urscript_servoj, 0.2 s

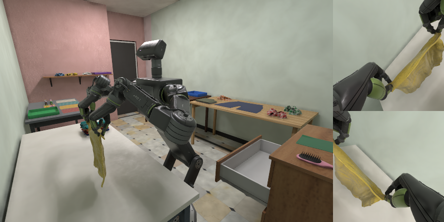R joints 81 34 -65 128 57 -102 71, 421 -70 1097, 3 0 -100, 98 19 3, 0, tips 13 43 124, 17 57 126, 7 45 63, -10 43 56, -22 42 51. L joints 73 54 -54 133 64 -92 54, 420 167 1098, 3 0 -100, -96 27 -3, 0, tips 15 -42 122, 17 -57 124, 6 -45 63, -10 -43 56, -22 -42 51. Torso joints 463. Base. Camera 566 848 1370, -56 -78 -27, -81 59 -2
servoj([1.4152, 0.5890, -1.1368, 2.2375, 0.9967, -1.7744, 1.2455]) # right
rq_move(255) # right
set_thumb([0.013, 0.043, 0.124]) # right
set_index([0.017, 0.057, 0.126]) # right
set_middle([0.007, 0.045, 0.063]) # right
set_ring([-0.010, 0.043, 0.056]) # right
set_little([-0.022, 0.042, 0.051]) # right
servoj([1.2765, 0.9371, -0.9416, 2.3136, 1.1172, -1.6102, 0.9389]) # left
rq_move(255) # left
set_thumb([0.015, -0.042, 0.122]) # left
set_index([0.017, -0.057, 0.124]) # left
set_middle([0.006, -0.045, 0.063]) # left
set_ring([-0.010, -0.043, 0.056]) # left
set_little([-0.022, -0.042, 0.051]) # left
set_torso([0.463])
set_base([0.000, 0.000, 0.0000])

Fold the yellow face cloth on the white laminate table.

servoj([1.4787, 0.6531, -1.1440, 2.3011, 1.0843, -1.7866, 1.3022]) # right
set_thumb([0.020, 0.081, 0.102]) # right
set_index([0.024, 0.019, 0.103]) # right
set_ring([-0.011, 0.042, 0.056]) # right
set_little([-0.021, 0.042, 0.051]) # right
servoj([1.3247, 0.8644, -0.9488, 2.3477, 1.1329, -1.7039, 1.0480]) # left
set_thumb([0.020, -0.073, 0.105]) # left
set_index([0.023, -0.025, 0.106]) # left
set_little([-0.021, -0.041, 0.051]) # left
set_base([0.000, 0.000, -0.0001])
